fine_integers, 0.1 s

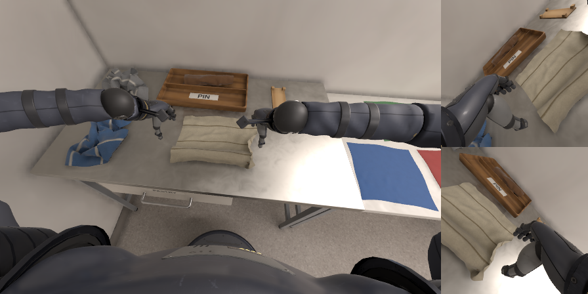R 493 -87 987, 0 0 -100, 98 20 0, 76, tips 15 2 124, 21 92 125, 4 92 125, -12 93 122, -28 94 107. L 495 241 986, -1 0 -100, -98 22 1, 76, tips 15 -1 125, 21 -92 125, 4 -92 125, -13 -93 121, -28 -93 108. Base. Head 6 57. Camera 120 7 1465, 54 5 -84, 10 -100 0
49335,-8697,98741,19874,24293,14,7558,1486,150,12434,2097,9212,12519,424,9204,12522,-1244,9305,12169,-2782,9410,10729,49469,24055,98622,19650,-24448,-40,7647,1487,-75,12465,2103,-9238,12519,424,-9208,12541,-1253,-9290,12135,-2760,-9316,10761,0,0,0,984,9997

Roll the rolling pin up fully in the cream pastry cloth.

48498,-7460,98228,20257,23983,15,6916,1484,714,12441,2099,8825,12527,424,8985,12523,-1246,9116,12171,-2774,9231,10853,48637,23021,98068,19993,-24209,-5,6288,1529,-806,12512,2105,-8850,12616,424,-8996,12542,-1256,-9097,12135,-2747,-9256,10834,-3,0,2,983,9985
